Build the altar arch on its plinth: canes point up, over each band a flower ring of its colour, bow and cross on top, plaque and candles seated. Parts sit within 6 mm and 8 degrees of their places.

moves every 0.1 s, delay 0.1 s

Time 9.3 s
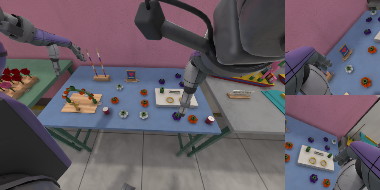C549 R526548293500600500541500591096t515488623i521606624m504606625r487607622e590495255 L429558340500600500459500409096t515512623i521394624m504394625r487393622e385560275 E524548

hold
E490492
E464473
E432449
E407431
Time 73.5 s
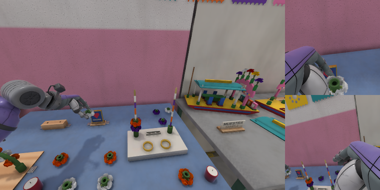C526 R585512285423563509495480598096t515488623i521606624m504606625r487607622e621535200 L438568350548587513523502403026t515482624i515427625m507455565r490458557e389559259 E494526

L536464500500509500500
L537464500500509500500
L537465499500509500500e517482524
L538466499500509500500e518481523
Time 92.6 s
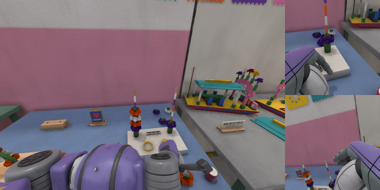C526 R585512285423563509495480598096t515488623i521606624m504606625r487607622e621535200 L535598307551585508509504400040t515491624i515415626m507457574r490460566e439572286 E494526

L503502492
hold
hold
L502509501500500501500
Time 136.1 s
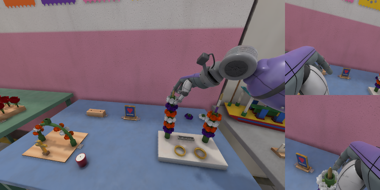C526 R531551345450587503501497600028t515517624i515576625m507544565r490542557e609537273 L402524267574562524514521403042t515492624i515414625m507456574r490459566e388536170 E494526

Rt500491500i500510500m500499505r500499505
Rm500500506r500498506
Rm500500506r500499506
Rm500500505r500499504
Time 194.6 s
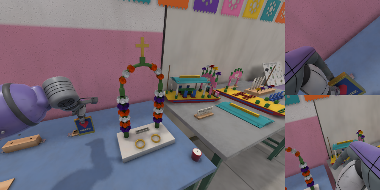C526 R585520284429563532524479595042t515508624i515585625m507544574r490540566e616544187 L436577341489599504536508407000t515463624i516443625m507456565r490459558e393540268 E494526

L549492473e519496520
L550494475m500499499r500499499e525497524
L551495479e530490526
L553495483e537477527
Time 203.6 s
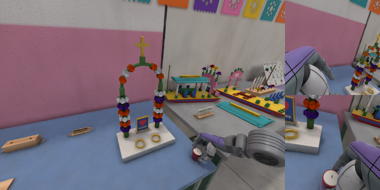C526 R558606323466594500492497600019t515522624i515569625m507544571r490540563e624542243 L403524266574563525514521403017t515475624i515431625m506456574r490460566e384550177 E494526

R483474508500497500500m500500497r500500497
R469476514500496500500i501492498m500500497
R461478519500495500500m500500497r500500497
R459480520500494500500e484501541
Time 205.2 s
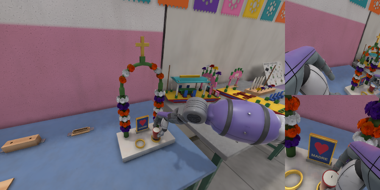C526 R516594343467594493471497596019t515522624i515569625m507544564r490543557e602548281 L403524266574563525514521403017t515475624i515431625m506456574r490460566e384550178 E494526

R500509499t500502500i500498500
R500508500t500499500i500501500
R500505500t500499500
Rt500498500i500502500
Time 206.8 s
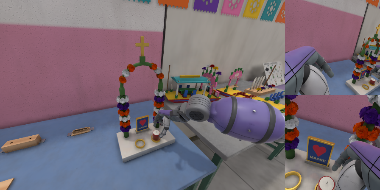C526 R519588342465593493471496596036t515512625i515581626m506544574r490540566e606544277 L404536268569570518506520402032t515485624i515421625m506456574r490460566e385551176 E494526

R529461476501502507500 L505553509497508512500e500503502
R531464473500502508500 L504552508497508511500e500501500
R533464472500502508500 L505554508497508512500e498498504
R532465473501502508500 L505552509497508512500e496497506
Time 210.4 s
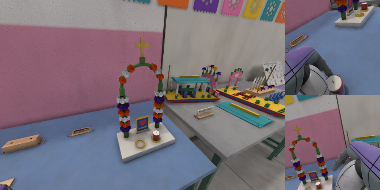C526 R586525284423563510496479598036t515512625i515581626m506544574r490540566e620545197 L410606277533594492468503405019t515478624i515431625m506456572r490460564e380549186 E494526

L506476504500499500500i501507499m500500497r500500497
L517471512500496500500m500500497r500500497
L532474522500493500500m500500497
L540482528500492500500m500500497r500500497
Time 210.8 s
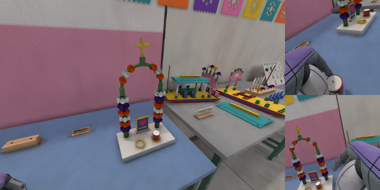C526 R586525284423563510495479598036t515512625i515581626m506544574r490540566e620545197 L417596282533594494474503404019t515478625i515431626m506456569r490460561e378546190 E494526

L545486530500491500500
L546489531500490499500m500500497r500499498
L545492530501490499500
L546493531501490499500
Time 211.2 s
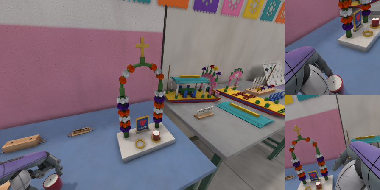C526 R586525284423563510496479598036t515512625i515581626m506544574r490540566e620545197 L437591295534594498487503401019t515478625i515431626m506456565r490459558e373540211 E494526

L545495531500490500500r500499499
L546497531500489500500e510484573
L546498532501489499500e519485573
L545500531501490499500e527488570
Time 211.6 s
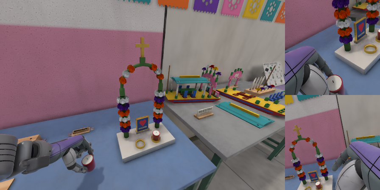C526 R586525284423563510495480598036t515512625i515581626m506544574r490540566e620545196 L457590309534594504502503400019t515478625i515431626m506456565r490458558e378534242 E494526

L546502531500490500500
L545503531500490500500
L545505530500490500500
L545506530501490500500e548503550
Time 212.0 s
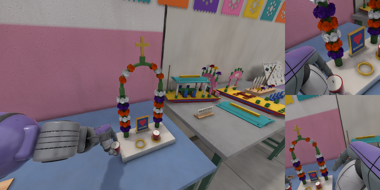C526 R586524284423563510496480598036t515512625i515581626m506544574r490540566e620545197 L477591322533594508517503401019t515478625i515431626m506456565r490458557e394533269 E494526

L546507530501491500500e550503544
L538508525500493500500e543505532
L529507519500494500500e534506522
L517504512501496499500e521504512
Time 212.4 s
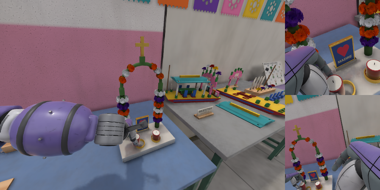C526 R586524284423563510496480598036t515512625i515581626m506544574r490540566e620545197 L494594334531594512528503404019t515478625i515431626m506456565r490458557e414534284 E494526

L507502505
hold
L499500499500500500500
hold
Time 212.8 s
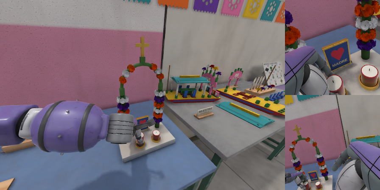C526 R586525284423563510495479598036t515512625i515581626m506544574r490540566e620545197 L496594335532594513529503404019t515478625i515431626m506456565r490458557e416535286 E494526

L500502500499500500500
L500506500498500501500t500493499
L500509499t500497499i500503499
L499510499499500500500t500501500i500499500
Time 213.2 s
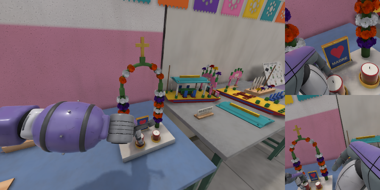C526 R586525284423563510496479598036t515512625i515581626m506544574r490540566e620545197 L496597335531594511529502404019t515478625i515431626m506456565r490458557e416536286 E494526

L499507500i500499500
Lt500502500i500498500
Lt500502500i500498500
Lt500504500i500496500
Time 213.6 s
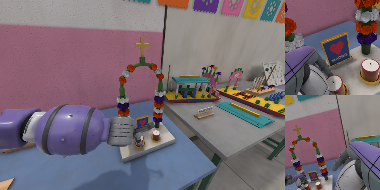C526 R586525284423563510496479598036t515512625i515581626m506544574r490540566e620545197 L495598335532594511529501404023t515480625i515429626m506456565r490458557e416537286 E494526

Lt500508500i500491500m500501504r500501504
Li500491500m500500506r500501505
Lm500500506r500501506
Lm500500505r500501505
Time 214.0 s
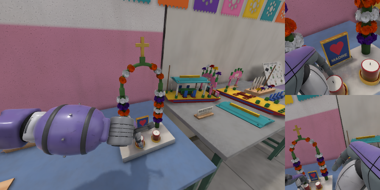C526 R586525284423563510496479598036t515512625i515581626m506544574r490540566e620545197 L495598335532594511529501404034t515487625i515419626m506456570r490459562e416537286 E494526

Lm500500504
L499494500
L498482499r500500501
L500475493t500505500i500495500e496482497
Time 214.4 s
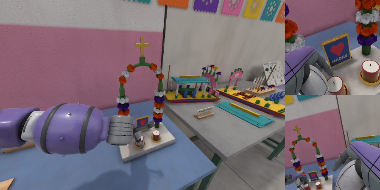C526 R586525284423563510496480598036t515512625i515581626m506544574r490540566e620545197 L495595335532594511529501404035t515488624i515419626m506457574r490460566e415536285 E494526

L506477480t500508500i500492500
L514484468
L521494459
L526499454e524498511
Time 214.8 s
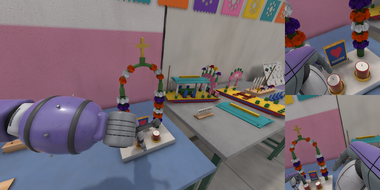C526 R586525284423563510495479598036t515512625i515581626m506544574r490540566e620546197 L500588322532594511530501404047t515495625i515411626m506456574r490460566e418532286 E494526

L527502453e530496512
L524502456
L518501466
L512502477
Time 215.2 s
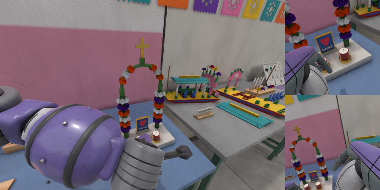C526 R586525284423563509495480598036t515512625i515581626m506544574r490540566e620546197 L510589304532594511530502404047t515496624i515411626m506456574r490460566e430532291 E494526

L506501490
hold
R500500500
hold
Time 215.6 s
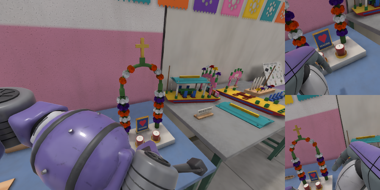C526 R586525284423563510495479598036t515512625i515581626m506544574r490540566e620546196 L512589301532594511529501404047t515496624i515411626m506456574r490460566e433533292 E494526

hold
hold
hold
hold
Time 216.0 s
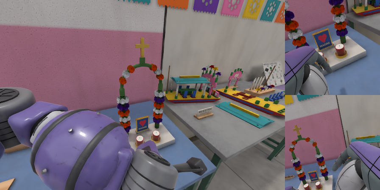C526 R586525284423563510496479598036t515512625i515581626m506544574r490540566e620546196 L512589301532594511529501404047t515496624i515411626m506456574r490460566e433533292 E494526

hold
hold
hold
hold
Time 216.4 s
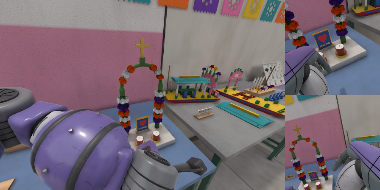C526 R586525284423563510496479598036t515512625i515581626m506544574r490540566e620546196 L512589301532594511529501404047t515496624i515411626m506456574r490460566e433533292 E494526

done
